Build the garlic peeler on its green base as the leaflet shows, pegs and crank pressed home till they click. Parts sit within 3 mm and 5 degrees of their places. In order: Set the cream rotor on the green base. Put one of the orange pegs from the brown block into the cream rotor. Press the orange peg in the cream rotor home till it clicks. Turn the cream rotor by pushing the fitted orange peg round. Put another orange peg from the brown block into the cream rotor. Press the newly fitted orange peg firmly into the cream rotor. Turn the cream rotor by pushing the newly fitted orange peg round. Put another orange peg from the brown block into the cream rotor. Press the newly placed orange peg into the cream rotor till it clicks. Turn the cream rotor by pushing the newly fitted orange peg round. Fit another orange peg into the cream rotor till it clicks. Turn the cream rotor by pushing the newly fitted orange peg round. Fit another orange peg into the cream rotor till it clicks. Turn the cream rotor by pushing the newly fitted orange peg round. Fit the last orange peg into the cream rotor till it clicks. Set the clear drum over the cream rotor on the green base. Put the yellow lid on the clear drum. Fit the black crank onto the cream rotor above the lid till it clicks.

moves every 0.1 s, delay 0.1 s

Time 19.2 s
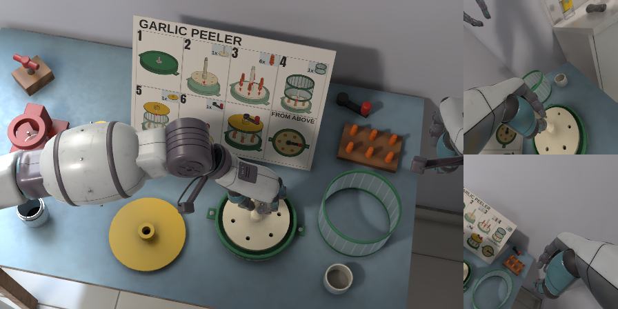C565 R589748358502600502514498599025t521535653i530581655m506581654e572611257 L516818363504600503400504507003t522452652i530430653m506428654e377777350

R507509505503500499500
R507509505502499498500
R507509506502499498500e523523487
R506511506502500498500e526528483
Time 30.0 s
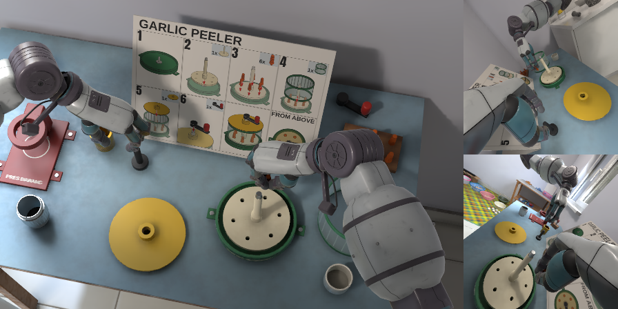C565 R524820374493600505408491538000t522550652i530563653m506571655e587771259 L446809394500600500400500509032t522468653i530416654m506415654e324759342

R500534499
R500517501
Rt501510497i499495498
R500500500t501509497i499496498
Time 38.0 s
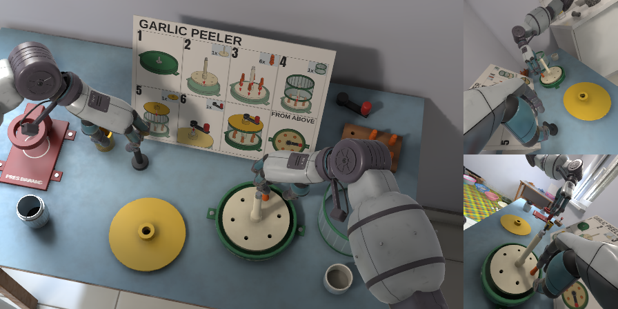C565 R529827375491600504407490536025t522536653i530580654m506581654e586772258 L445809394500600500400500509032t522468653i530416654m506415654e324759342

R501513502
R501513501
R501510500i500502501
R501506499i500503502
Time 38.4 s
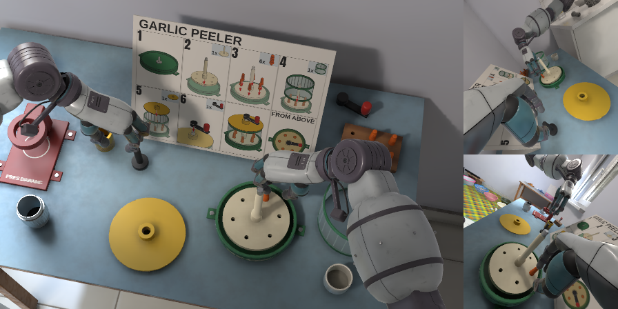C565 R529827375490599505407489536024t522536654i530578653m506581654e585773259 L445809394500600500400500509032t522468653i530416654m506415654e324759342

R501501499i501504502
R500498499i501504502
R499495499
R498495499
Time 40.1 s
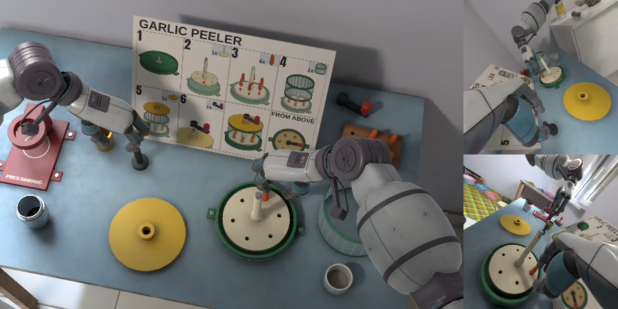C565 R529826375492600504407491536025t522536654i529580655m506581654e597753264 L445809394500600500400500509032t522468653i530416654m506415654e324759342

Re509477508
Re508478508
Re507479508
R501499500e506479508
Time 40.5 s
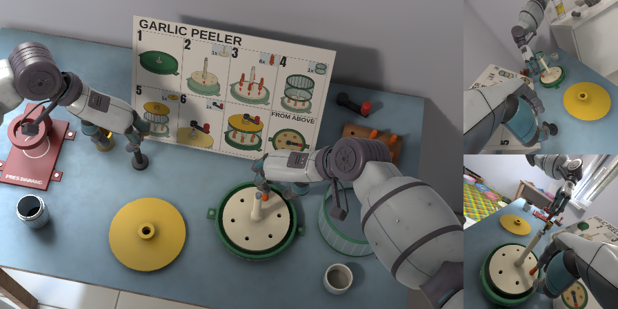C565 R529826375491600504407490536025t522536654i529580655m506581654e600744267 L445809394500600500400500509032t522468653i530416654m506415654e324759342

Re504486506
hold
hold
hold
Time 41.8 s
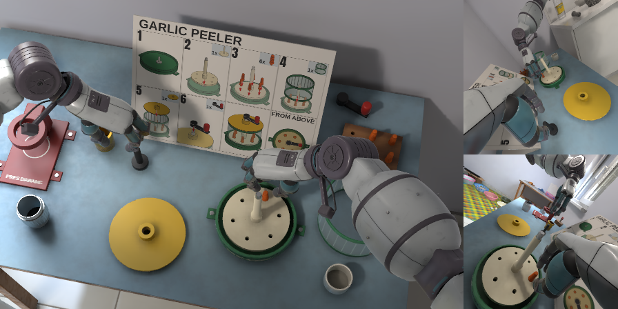C565 R524830376491600504407490536025t522536654i529580655m506581654e599744272 L445809394500600500400500509032t522468653i530416654m506415654e324759342

R516504497
R523500493e507491489
R524500488e508489486
R521500483e509489483
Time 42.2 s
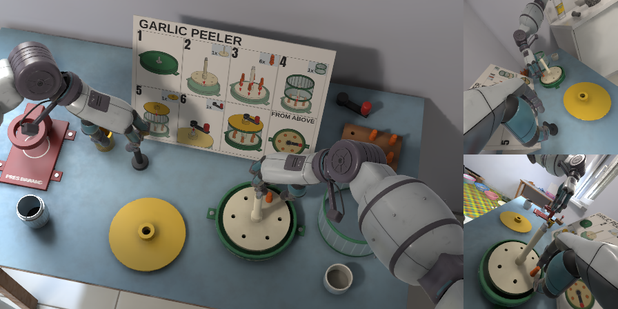C565 R530831374491600504407490536025t522536654i529581655m506581654e601741268 L445809394500600500400500509032t522468653i530416654m506415654e324759342

R516497483e508490483
R509488488e507488488
R504474497500501500500
R504458506500505500500
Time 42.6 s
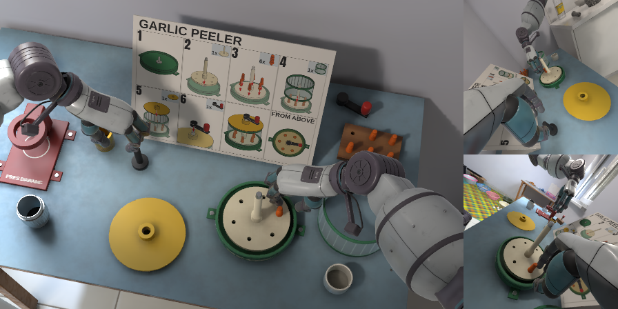C565 R536828369491599505407490536025t522536654i529581655m506581654e604737263 L446809394500600500400500509032t522468653i530416654m506415654e324759342

R511454512498511499500
R526466526498516498500
R539485539497520498500
R546499547497522498500e497501517
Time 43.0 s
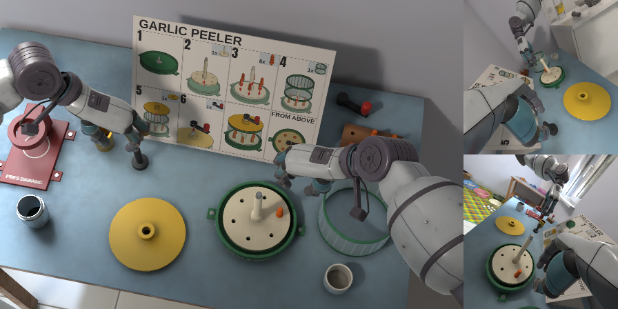C565 R543813376494600504414493551025t522536654i529581655m506581654e606731263 L445809394500600500400500509032t522468653i530416654m506415654e324759342

R547502550498523498500e496501520
R547501550498523497500
R545503547498523497500
R537517538499520497500
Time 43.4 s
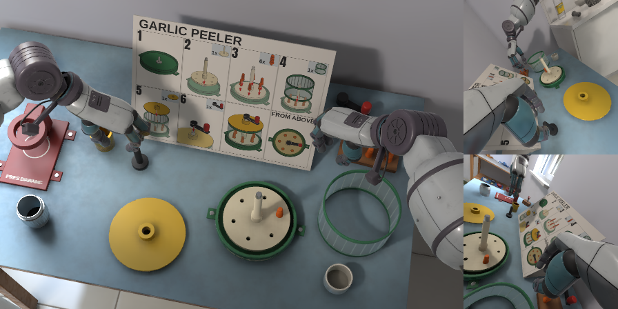C565 R562813395497600501434497575025t521536654i529580655m506581654e603732272 L446809394500600500400500509032t522468653i530416654m506415654e324759342

R527533527500517497500
R514539514500511497500
R506532506500506498500
R500519500
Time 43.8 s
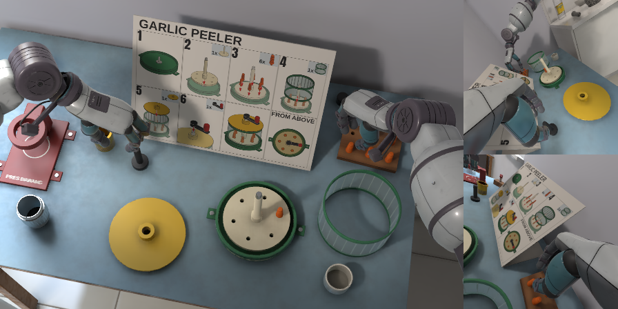C565 R571824405499600499450500587025t521536654i529581655m506581654e600738277 L446809394500600500400500509032t522468653i530416654m506415654e324759342

R500508499
R499501500
hold
hold
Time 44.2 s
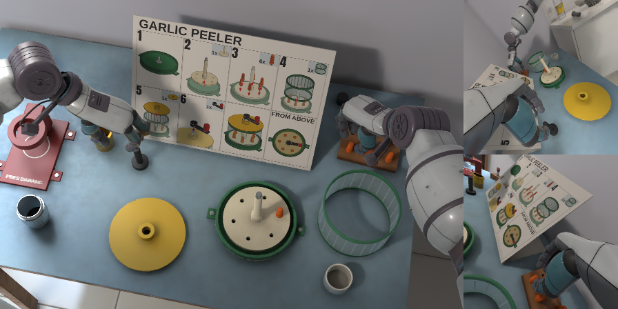C565 R571827405500600500451500587025t521536654i529581655m506581654e600739277 L445809394500600500400500509032t522468653i530416654m506415654e324759342

hold
R499505500t500503500i500498500m500499500
R498510499t500506500i500495500m500495500e498501502
R498516499e497504503
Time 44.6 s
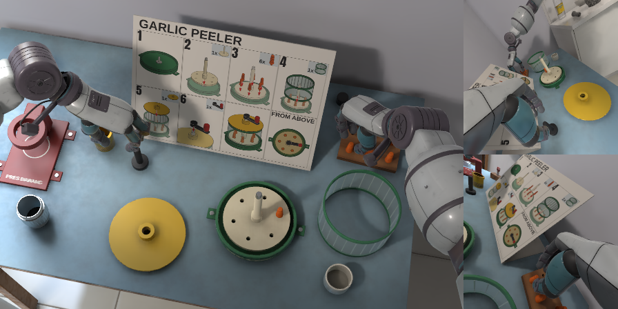C565 R571829405500600500451500587023t522537654i529579655m506580654e599740277 L445809394500600500400500509032t522468653i530416654m506415654e324759342

R500518500t500505500i500495500m500495500e496506503
R500520499t500505500i500495500m500495500e496508503
R501515500t500505500i500495500m500495500
Rt500505500i500494500m500495500
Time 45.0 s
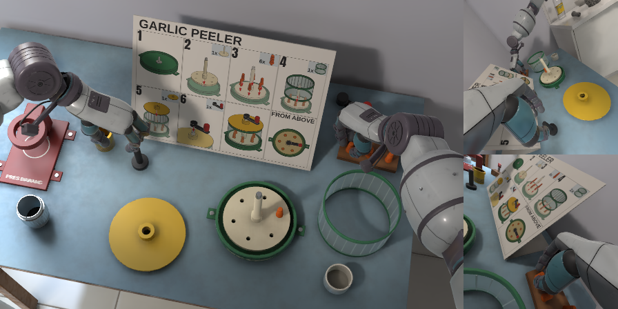C565 R571836405500600500451500587009t522544654i529573655m506574654e598742279 L445809394500600500400500509032t522468653i530416654m506415654e324759342

R500503500t500505500i500494500m500495500
Rt500501500i500499500m499500500
R500499500t500507497i500497498m500499499
R500490500t501513495i500494497m500497498
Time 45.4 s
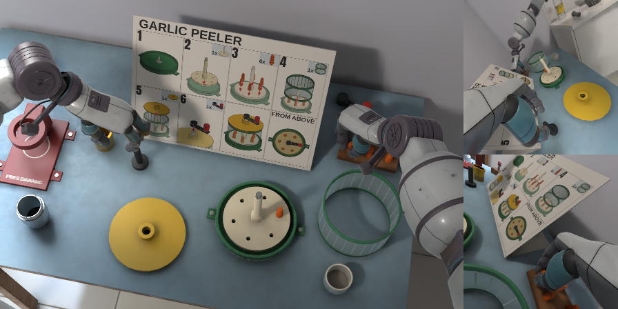C565 R571837405500600500451500587004t522546654i529569655m506571655e598742279 L445809394500600500400500509032t522468653i530416654m506415654e324759342

R500478500500498500500t501515494i500491496m501495497
R499461500501495500500
R495453496501491501500i500492497m500495498
R480458486501487502500
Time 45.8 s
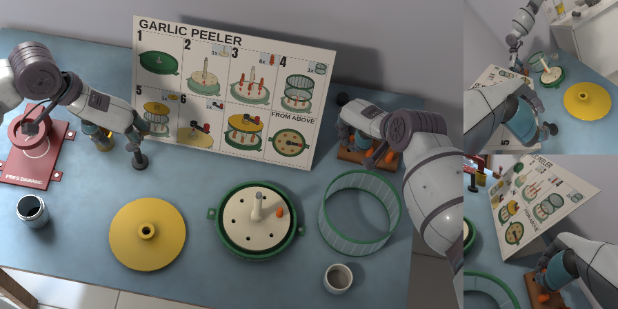C565 R570826405500600501447499585000t522551652i530565653m506572654e600737276 L445809394500600500400500509032t522468653i530416654m506415654e324759342

R464471476501484502500
R451487468501482502500e507492487
R448494466501481503500
R446499464501480503500
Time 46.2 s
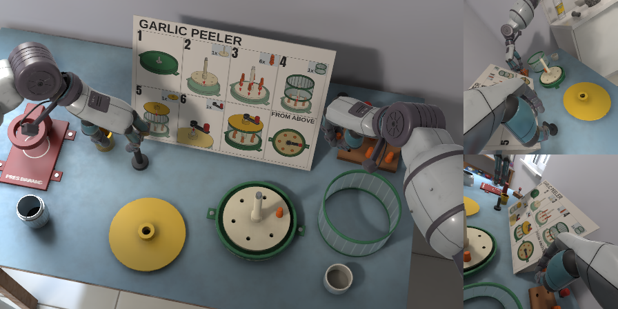C565 R556816395498600503430497571000t522552651i530564652m505572655e603734271 L445809394500600500400500509032t522468653i530416654m506415654e324759342

R445500464501480503500
R445501464501480503500
R447504465501481503500
R457518471500484503500e496510502
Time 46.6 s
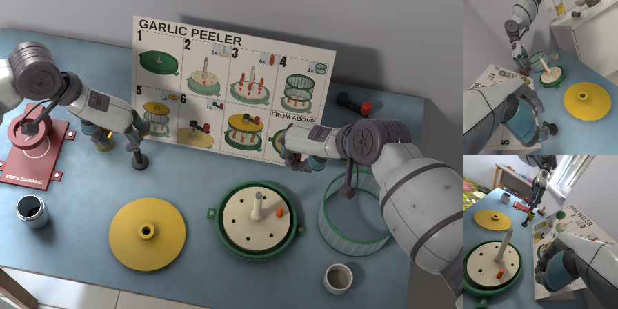C565 R534816381494600504414493550000t522552651i530563652m505572655e603736268 L445809394500600500400500509032t522468653i530416654m506415654e324759342

R469532479500487502500
R484536489500491502500
R493530496500494502500t501506498i499499500m501495498
R500517499t501507498
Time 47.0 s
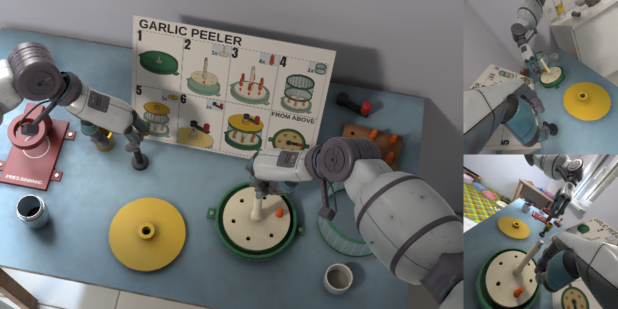C565 R523827374491600504407490535000t522552651i530564652m505572655e600742270 L445810394500600500400500509032t522468653i530416654m506415654e324759342

Rt501506498
hold
hold
hold
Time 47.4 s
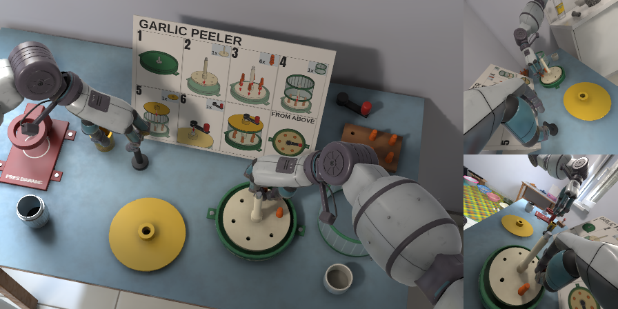C565 R523830374491599504407490534000t522551652i530564653m505573655e600743270 L445809394500600500400500509032t522468653i530416654m506415654e324759342

R501502500502500502500
R502504500504500503500
R503507499t501509498i500497499m501494498
R501507499
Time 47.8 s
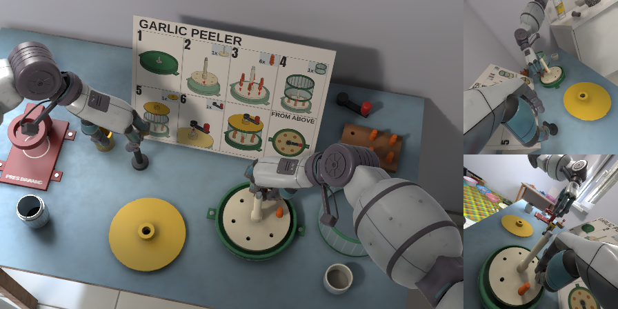C565 R524831374488599507407486534000t522551652i530564653m505573655e600744269 L445809394500600500400500509032t522468653i530416654m506415654e324759342

R500509500t501508498i500498499
R500511500t501508497i500497499
R500511500t501509496i500496498m501493497
R501511500t501511496i499495498m501492497
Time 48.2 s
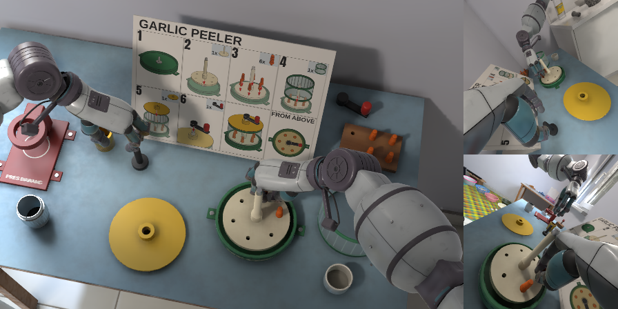C565 R524833374488599508407486534000t522552652i530564653m505573655e599745269 L445809394500600500400500509032t522468653i530416654m506415654e324759342

R501506500t501512496i499495498
R501500500t501513496i499494498m501492497
hold
R500499501t502513495
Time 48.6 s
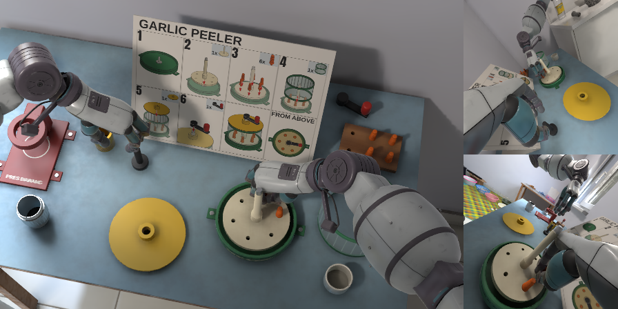C565 R524834373488599507407486533000t521552652i530564653m506573655e599746269 L445809394500600500400500509032t522468653i530416654m506415654e324759342

Rt502512496i499494498
Rt502513495i499493497
Rt502508497i500496498m500493497
Rt502506498i500498499m500494498
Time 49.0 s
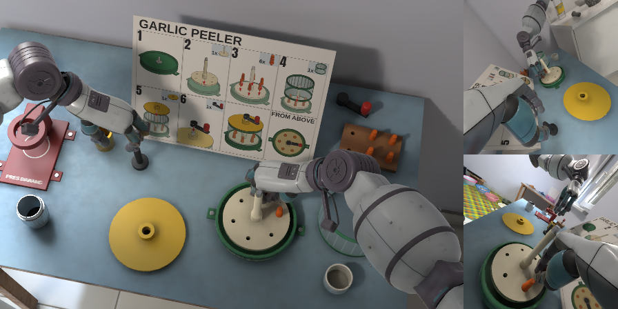C565 R524834374488599507407486533000t521552652i530564653m506573656e599745269 L445809394500600500400500509032t522468653i530416654m506415654e324759342

Rt501497499i500505500m501500498
R500500499t500487501i500514502m501506499
Rt500484501i500517502m501507499
Ri500516502m500505499
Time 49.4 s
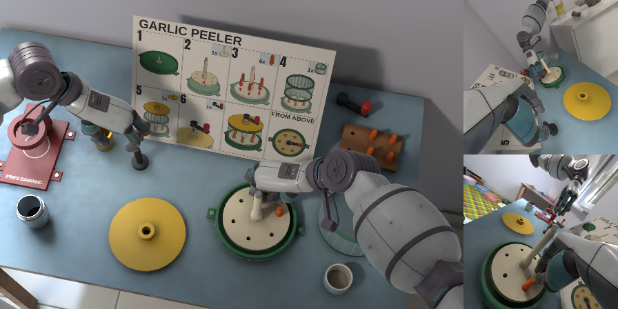C565 R524834373488599507407486534010t521545652i530570653m505579655e599745269 L445809394500600500400500509032t522468653i530416654m506415654e324759342

Rt500493501i499513501
Rt501496501i499509501
Ri499500500m501500500
Rt501498500i500496500m500499500
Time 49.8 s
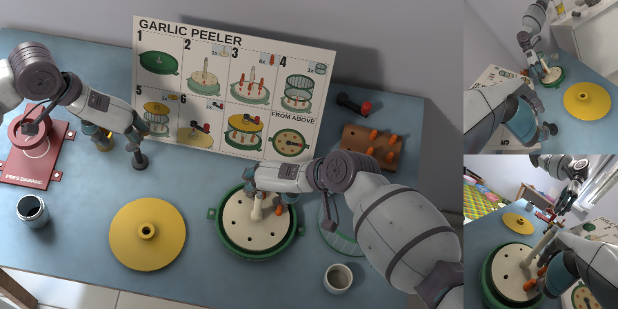C565 R524834373488599507407486534028t521535653i529586655m506582654e599745269 L445809394500600500400500509032t522468653i530416654m506415654e324759342

hold
R500497500t500499500
R500490500
R500484500
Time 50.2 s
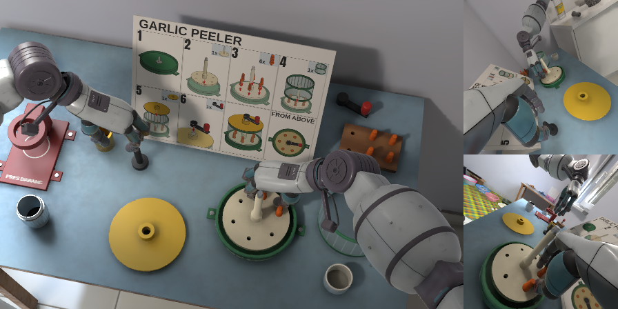C565 R524833373488599507407486534027t522534653i530581655m506581654e600745268 L445809394500600500400500509032t522468653i530416654m506415654e324759342

R500481500t500501500e505488499
R502483501500500501500
R506486503
R510493504t500501500
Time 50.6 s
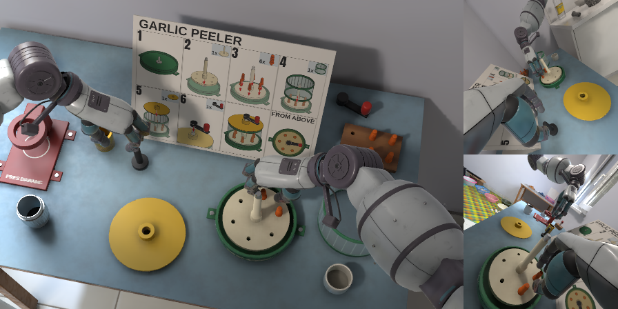C565 R524826374488599508407486534026t522534653i530581655m506581654e601741268 L445809394500600500400500509032t522468653i530416654m506415654e324759342

R512497505
R509499504
R505500502
hold
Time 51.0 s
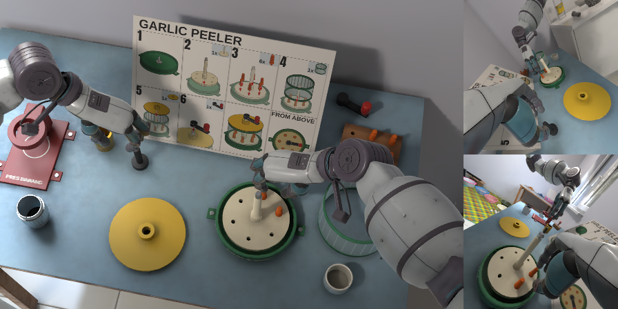C565 R528825375487599507407485534026t522535653i530581655m506581654e602741268 L446809394500600500400500509032t522468653i530416654m506415654e324759342

hold
hold
R498503501
R497506503
R497508502
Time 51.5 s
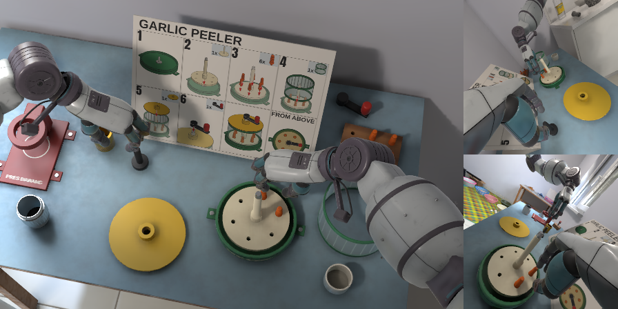C565 R528825375487599507407485534026t522535653i530581655m506581654e601742268 L445809394500600500400500509032t522468653i530416654m506415654e324759342

R499508501
R501510500
R501512500
R501512499
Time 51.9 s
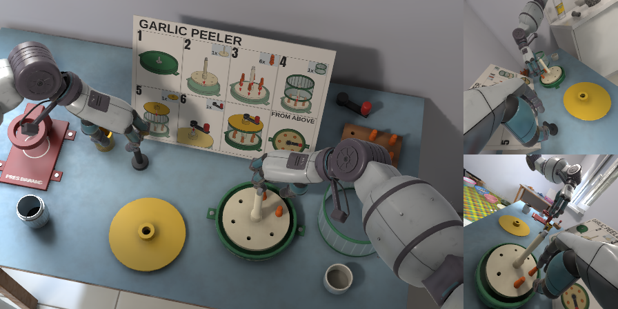C565 R527828376487599508407485534026t522535653i530582655m506581654e600743269 L445809394500600500400500509032t522468653i530416654m506415654e324759342

R501511499i500498500
R502506499
R501502499i501497500
R501498499
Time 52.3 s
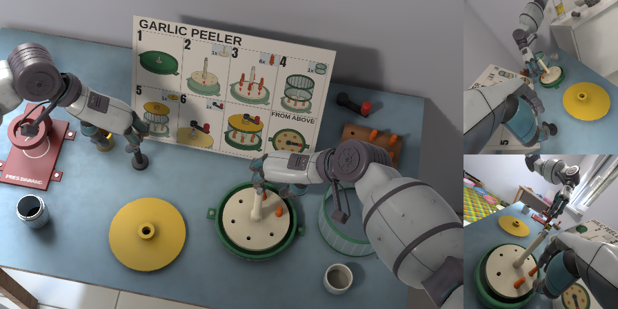C565 R527828376485599508407484534026t522535653i529582655m506581654e600743268 L445810394500600500400500509032t522468653i530416654m506415654e324759342

R500495499
R500495499
hold
Ri499501500
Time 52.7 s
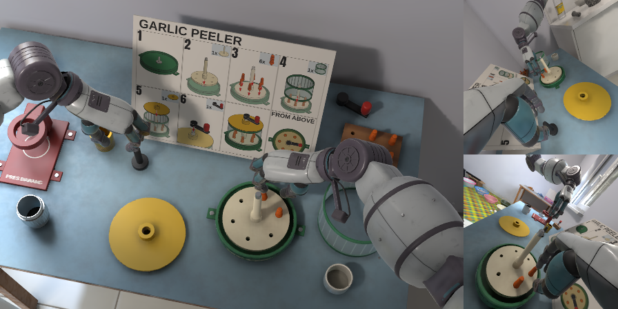C565 R527826376487599507407485534025t522535653i530579655m506581654e601742268 L445809394500600500400500509032t522468653i530416654m506415654e324759342

hold
hold
R500501499
R500502498
R501504498
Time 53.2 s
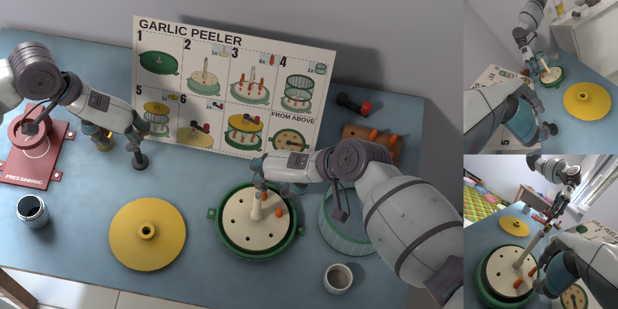C565 R527826375487599507407485534025t522535653i529580655m506581654e601742268 L445809394500600500400500509032t522468653i530416654m506415654e324759342

R502506500
R502510502
R501514502
R501514500i501500500
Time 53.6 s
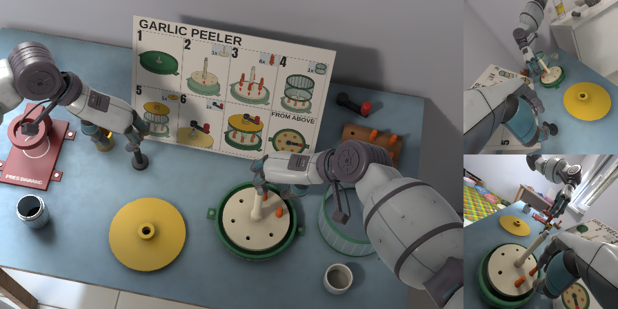C565 R528828376487599508407485534025t522535653i529580654m506581654e600743268 L445809394500600500400500509032t522468653i530416654m506415654e324759342

R501513499
R501508499i501501501e501497502
R501502498
R500498498i500502501
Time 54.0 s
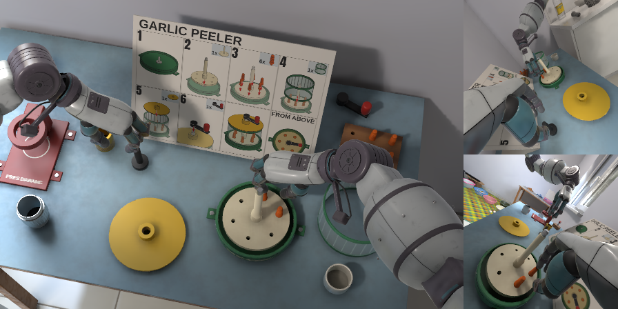C565 R528828376485599508407484534025t522535653i530580654m506581654e601742268 L445810394500600500400500509032t522468653i530416654m506415654e324759342

R499495498500500498500i500501501
R500495499
R500496500
hold
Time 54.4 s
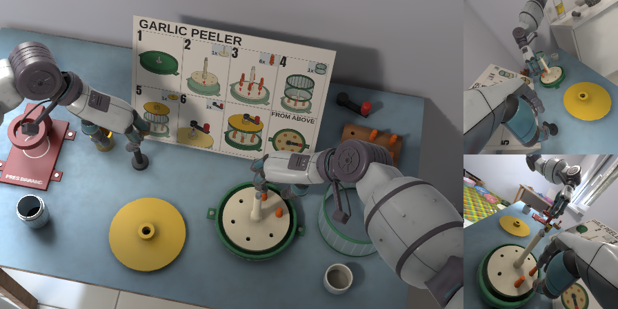C565 R528826375487599508407485534026t522535653i530581655m506581654e601741268 L445809394500600500400500509032t522468653i530416654m506415654e324759342

Ri500499499
hold
R497501501
R492501503
